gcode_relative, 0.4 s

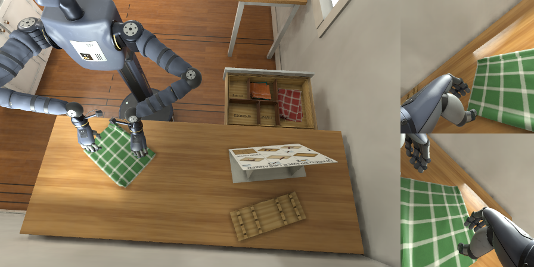R 505 -3 236, 0 2 -100, 99 15 0, 42, tips 15 18 125, 21 75 126, 4 75 125, -12 76 122, -28 77 109. L 531 224 243, 1 -1 -100, -100 -2 -1, 42, tips 15 -19 124, 21 -75 125, 4 -76 125, -12 -76 122, -27 -78 110. Base. Camera 746 539 1202, -30 0 -95, -3 100 1

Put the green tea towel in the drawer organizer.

T1 G91 G1 X32.7 Y0.7 Z1.0 A0.1 B0.1 C14.6 S42.4
T2 G91 G1 X-17.5 Y-20.3 Z-1.6 A-0.4 B-0.2 C13.8 S42.1
